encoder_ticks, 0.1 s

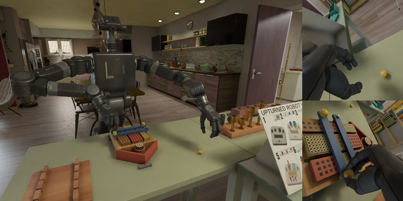R joints 71 57 -102 137 -156 59 -118, 338 -128 93, 8 -2 -100, 82 57 5, 12, tips 15 35 124, 25 64 126, 6 59 125, -10 40 61, -21 40 55. L joints 66 34 -68 67 46 -59 39, 653 256 102, 0 0 -100, -100 -6 0, 35, tips 15 -22 124, 24 -72 125, 6 -72 125, -10 -40 66, -21 -39 60. Torso joints 356. Base. Camera 1147 -336 462, -84 47 -26, 49 87 -1
2856,2699,889,3609,276,2717,702,12,15,35,124,25,64,126,6,59,125,-10,40,61,-21,40,55,2803,2439,1275,2809,2577,1380,2488,35,15,-22,124,24,-72,125,6,-72,125,-10,-40,66,-21,-39,60,356,0,0,2048

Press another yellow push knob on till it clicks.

2854,2698,888,3607,275,2715,703,14,15,33,124,25,65,126,6,61,125,-10,41,62,-21,39,55,2800,2418,1252,2801,2562,1391,2518,35,15,-22,124,24,-72,125,6,-72,125,-10,-40,66,-21,-39,60,357,0,0,2048
